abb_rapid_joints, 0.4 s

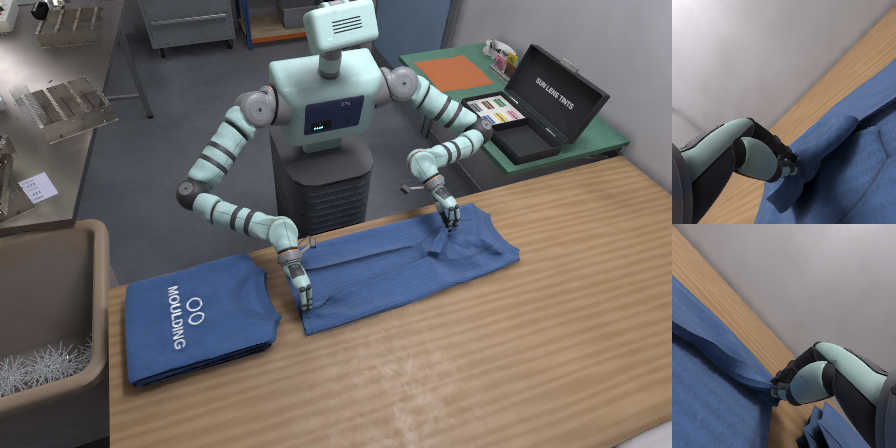R joints 45 59 -42 108 23 -64 87, 627 -249 39, 48 0 -88, 88 0 48, 0, tips 13 34 105, 19 43 106, 3 41 105. L joints 49 60 -49 132 42 -115 123, 523 226 70, 41 12 -90, -87 -26 -43, 0, tips 12 -33 105, 18 -44 106, 3 -41 106. Torso joints 175. Base. Camera 1154 -393 985, -61 25 -75, 34 94 3
T_ROB_R: MoveAbsJ [45.3,59.0,-41.6,108.3,23.5,-63.6,86.7], vmax, fine, tool0;
T_ROB_R: g_MoveTo 0.0;
T_ROB_R: Set_thumb [12.7,34.3,104.7];
T_ROB_R: Set_index [18.7,42.7,105.7];
T_ROB_R: Set_middle [3.0,41.3,105.0];
T_ROB_L: MoveAbsJ [49.5,60.2,-49.4,132.2,42.1,-115.4,123.5], vmax, fine, tool0;
T_ROB_L: g_MoveTo 0.0;
T_ROB_L: Set_thumb [11.9,-32.8,105.1];
T_ROB_L: Set_index [18.2,-44.0,106.0];
T_ROB_L: Set_middle [2.8,-41.4,106.4];
Set_torso [174.7];
Set_base [0.0,0.0,0.0];

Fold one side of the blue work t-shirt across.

T_ROB_R: MoveAbsJ [42.7,58.2,-41.4,109.0,18.8,-62.6,88.4], vmax, fine, tool0;
T_ROB_R: Set_thumb [18.7,71.7,80.3];
T_ROB_R: Set_index [14.3,15.9,89.6];
T_ROB_R: Set_middle [4.4,29.5,97.7];
T_ROB_L: MoveAbsJ [46.2,56.7,-52.1,132.1,36.7,-121.8,129.2], vmax, fine, tool0;
T_ROB_L: Set_thumb [18.7,-72.2,80.5];
T_ROB_L: Set_index [15.0,-17.9,90.4];
T_ROB_L: Set_middle [5.2,-25.7,96.2];
Set_base [-0.3,0.0,0.0];
